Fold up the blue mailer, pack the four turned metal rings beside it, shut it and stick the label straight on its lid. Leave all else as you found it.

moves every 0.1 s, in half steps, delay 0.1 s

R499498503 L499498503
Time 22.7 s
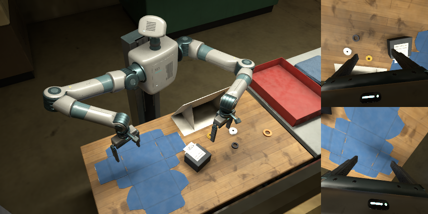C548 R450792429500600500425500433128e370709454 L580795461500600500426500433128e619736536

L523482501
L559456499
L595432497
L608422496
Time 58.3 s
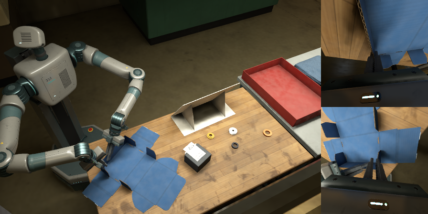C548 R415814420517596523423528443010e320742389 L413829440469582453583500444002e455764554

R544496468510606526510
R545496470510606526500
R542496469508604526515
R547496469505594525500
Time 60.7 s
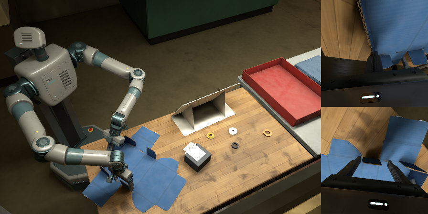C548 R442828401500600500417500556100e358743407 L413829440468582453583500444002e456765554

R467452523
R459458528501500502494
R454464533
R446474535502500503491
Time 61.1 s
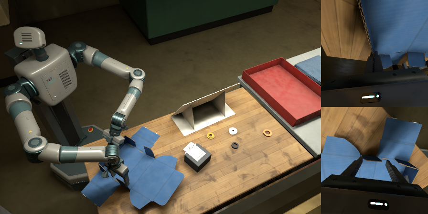C548 R437821404501600499417502556090e352738403 L412829441467582454582501443002e455765554

R441488538
R439502539506500506490
R441512538
R443524537507500508489
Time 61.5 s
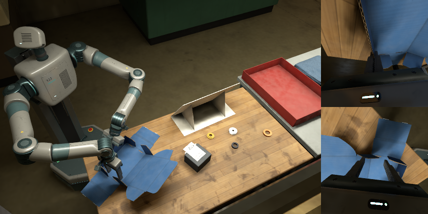C548 R430815409503600498417504555073e344734398 L412829441467582454582501443002e455765554

R448534534506500510500
R460538527506500510494
R475542517
R488538507 L507498496499496498529
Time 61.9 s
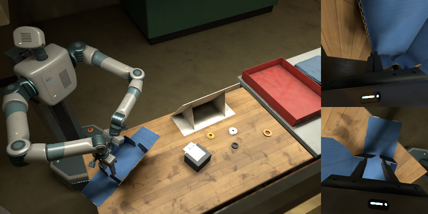C548 R422817415502600499417502555056e339735396 L412829441467582454582501443002e455765554

hold
hold
hold
L509480511
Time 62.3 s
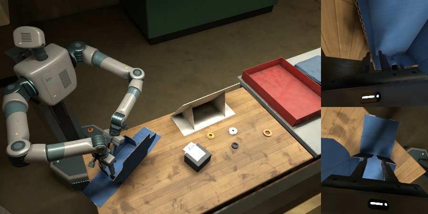C548 R421818416500600499417501555055e339736396 L413829440468582453583500444031e455765554

L522444531
L540418551501504497497
L552414567502510492500
L566434580505522485492
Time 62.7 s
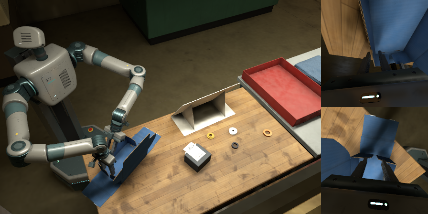C548 R421818416500600499417500555055e340736396 L416822445469582453583499444028e458761558

L577458592509534476500e524446558
L589480599511542471492e520450555
L593492603512548465500e517452555
L597498606512554464496e514460552
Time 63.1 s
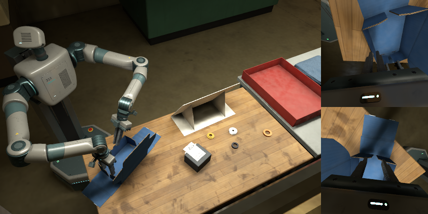C548 R421818416500600499417500555055e340736396 L428813459472588460572492431012e463752569

L600504604513560463500e511466547
L602512598512570465500e508476542
L604522595513584467500e505482529
L606530589513596470493e503490521
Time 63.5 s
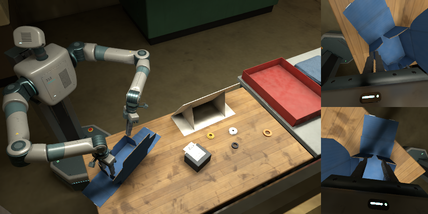C548 R421818416500600499417500555055e340736396 L445813477481595474542484411007e465746578

L609534587513604470500e502494520
L610538585513608470500e502498515
L609538583513608470500e502500515
L599544573513598474500e501506513
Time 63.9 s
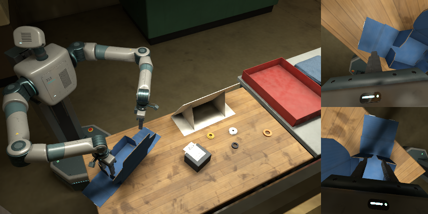C548 R421818416500600499417500555055e340735396 L463819492488599490483488402000e465744583

L581550558510578478500e501508513
Re506510503 L556562537507554484500
L531572522504530491500
L514564508
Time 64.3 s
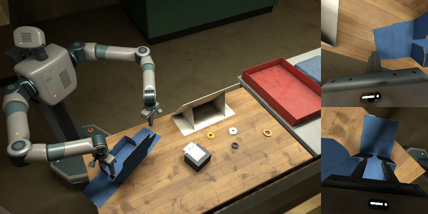C548 R421818416500600499417500555055e340735396 L478827503499600499438499422000e466746586

L503542501
L501516497
hold
hold
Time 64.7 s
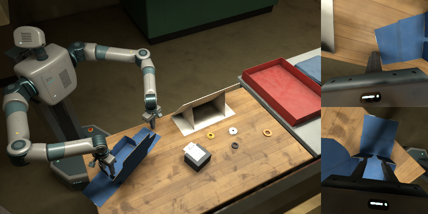C548 R421818416500600499417500555055e340735396 L480835504500600500433500425000e465750585

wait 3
L501500497
L502500495
hold
hold
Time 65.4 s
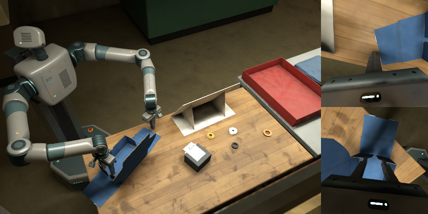C548 R421818416500600499417500555055e340735396 L480835504500600500433500425000e465750585

hold
L502506495500502500500
L506512490500504500500
L508516486500506500500
L509514483500506500500
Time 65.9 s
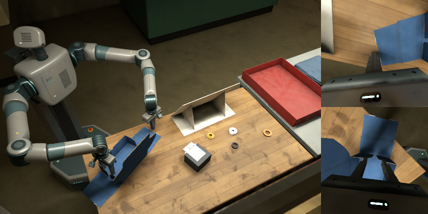C548 R421818416500600499417500556055e340735396 L480836503500600500433500426000e465750584

L503508485
L498504485
L495502487
L493502488499500498500
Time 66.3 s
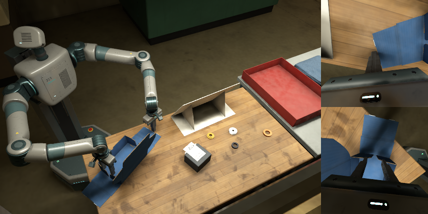C548 R421818416500600499417500556055e340735396 L481838501500600500431500428000e465752581

L495500491492500491500
L495496491484500479500
L495492491474500474500
L495490491468500472500
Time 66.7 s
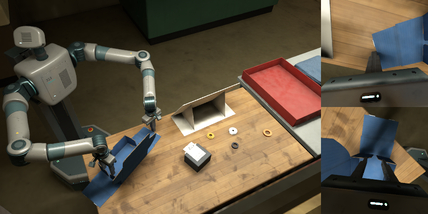C548 R421818416500600499417500556055e340735396 L481837500506600497431502427000e465751583

L495488491462498478500
L492488491459494484500
L491488492460486495500
L490490490463476507500
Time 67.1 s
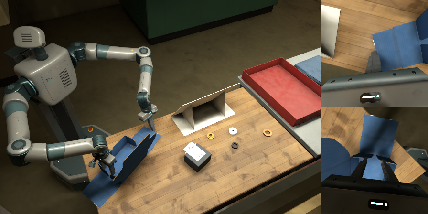C548 R421818416500600499417500556055e340735396 L481836500520596479433498426000e465753597

L492490491466470517500e491520558
L493492492466470526500e491518549
L492484491468476537500
L491476489469484543500
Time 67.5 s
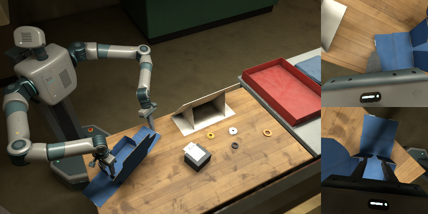C548 R421818416500600499417500556055e340735396 L480835499519591463446478419000e464756607

L488462484474496547500
L485450478479508544500
L480434470486520540500
L476422461494528533500
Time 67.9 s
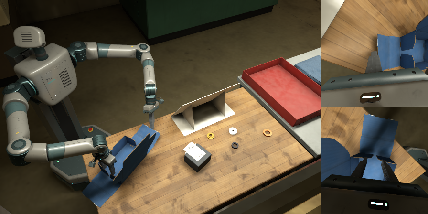C548 R421818416500600499417500556055e340735396 L479830498498587450459454422000e462758613

L466416453501530527500
L461416444507528521510
L456426440508524514500
L454440434505520509530e509468419
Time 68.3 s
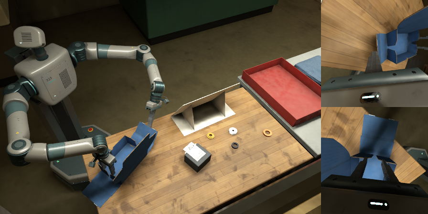C548 R421818416500600499417500556055e340735396 L474817491475584451455446429010e464755604

L452462435e505478433
L453482437501506502536
L458504443500502500500
L462514446500500500522
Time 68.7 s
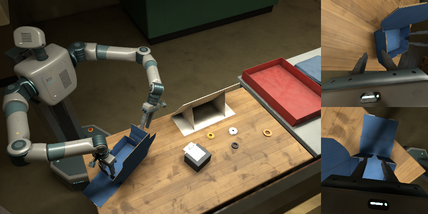C548 R421818416500600499417500556055e340735396 L467809481468584456451445432070e465751592

L466522453
L471522457500500500500
L467530454
L462536446500500500488
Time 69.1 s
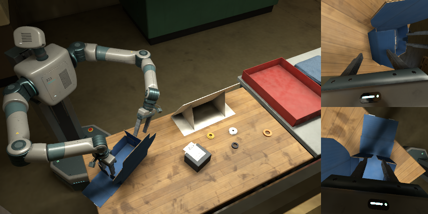C548 R421818416500600499417500556055e340735396 L461811473468584456451445432092e465753585

L457544441
L458550443502500499475e489520444
L468554456506500494500
L479558471511502491487
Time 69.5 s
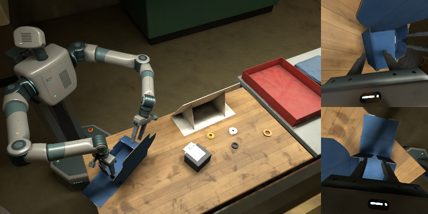C548 R421818416500600500417500556055e340735396 L454818464468584456452445432065e464757577

L490554487520502486500
L498556501529500481487
L503554505538500474500
L500550504543500471490
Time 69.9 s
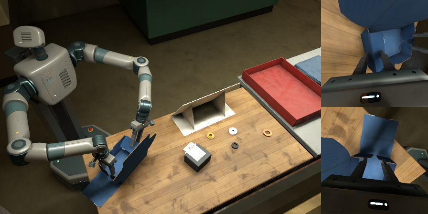C548 R421818416500600499417500556055e340735396 L453823461473589462448454428043e462755570

L501552506554500465490
L501538506558500460504e456448366
L503538510564500455500
L510530513566500454491
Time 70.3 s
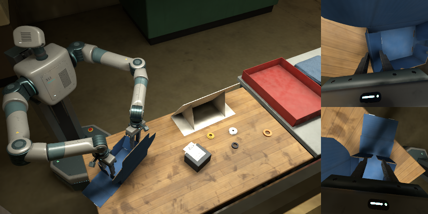C548 R421818416500600500417500556055e340735396 L453826462490599486443483420042e458747554

L513526518551500464500
L514526520529500479490
L514524520516500488490
L515522522509500492490
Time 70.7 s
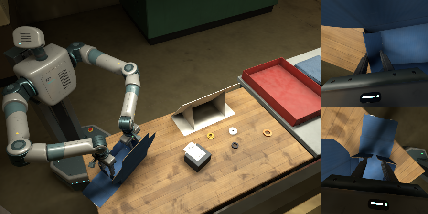C548 R420818415499600500417499556054e340735396 L453827462507599510442513419042e451742538

L516522523509500492500
L518522524509500495500
hold
hold
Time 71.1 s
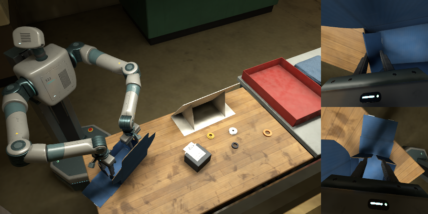C548 R420818415499600500417499556055e340735396 L453827462506599508442510419041e452742539

L516522523512500493490
L515522522510500494490
L514522520510500494490
L514522520510500494490
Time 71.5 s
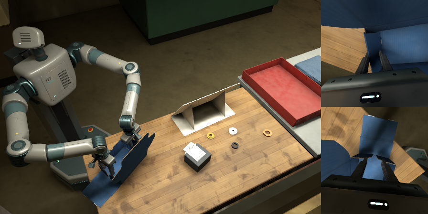C548 R420818415499600500417499556054e340735396 L454827463506599508442511419036e452742540

L514522520510500494490
L513522518510500494490
L513522518510500494490
hold
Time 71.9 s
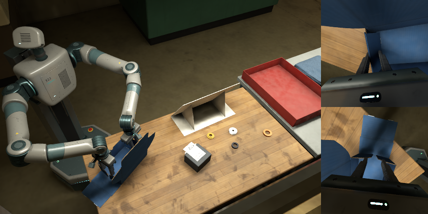C548 R420818415499600500417499556054e340735396 L454827463507599509442511419032e452742540

L513522518509500495500
hold
L512522516507500496490
hold
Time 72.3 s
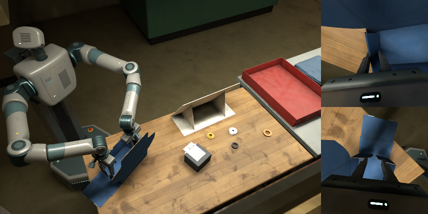C548 R420818415499600500417499556053e340735396 L454827463507599509442512419031e452742540

L511522515509500495490
L511522515509500495490
L511522515509500495490
L510522513509500495490
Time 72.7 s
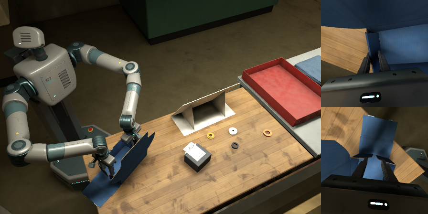C548 R420818415499600500417499556052e340735396 L454827464507599509442512419027e452742540

L508522514509500495490
hold
hold
hold
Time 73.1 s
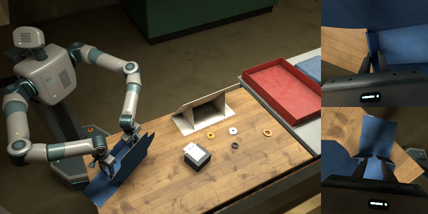C548 R420818415498600500417499556052e340735396 L454827464508599509442512419025e452742540

hold
L506520510508500498490
L506520510
hold
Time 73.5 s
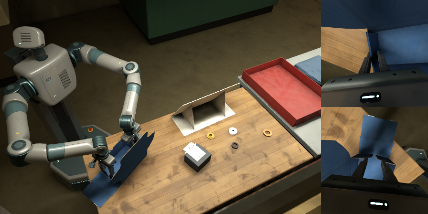C548 R420819415498600500417499556051e340735396 L455827464508599510442513419023e452742540

hold
L505518509505502497490
L505518509
L504518507505500497490
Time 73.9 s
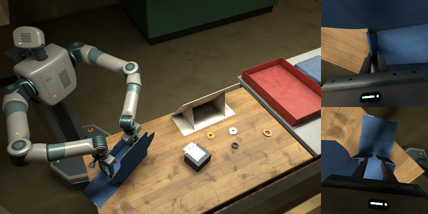C548 R420819415498600500417499556051e340735396 L455828464508599510442513419019e452742540

L504516507505500497491
L503516505505500497492
L502516503505500497493
L502516503505500497493
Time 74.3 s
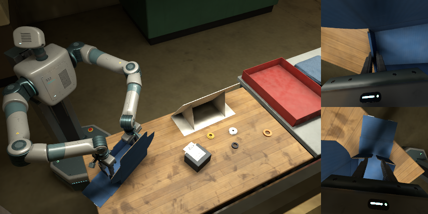C548 R420819415498600500417499556050e340735396 L455828465508599510442513419013e452742541

L502514503507500496493
R504522502 L501514502507500496494
hold
hold
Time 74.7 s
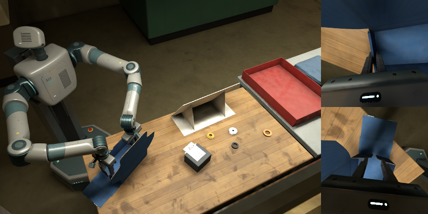C548 R420819415498600500417498556051e340735396 L455828465508599510442512419012e452742541

R504524502 L497520499494500506500
R504526502 L496524498483502514500
L496526498483500514500
L497528499e506514515
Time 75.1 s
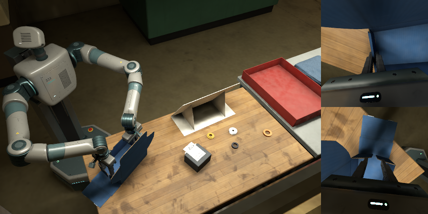C548 R420819415498600500417498556051e340735396 L455828465504600505442506419010e454743544

L500536500e496512493
L499542498e494518490
L499550498
L498556501
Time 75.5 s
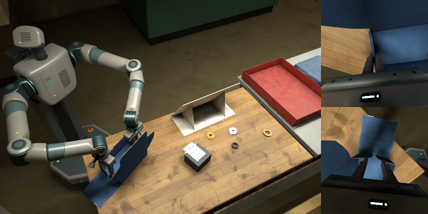C548 R420819415498600500417499556051e341735396 L455828465501600500442501419008e455743547

L498562501
L498564501
hold
R502530499 L497536499503502501515
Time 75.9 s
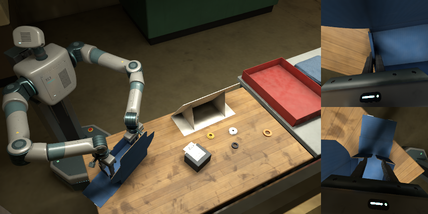C548 R420818416498600500417498556056e341735396 L455832465501600500442501418009e455745546

L496528500
hold
L501498502
L502490503
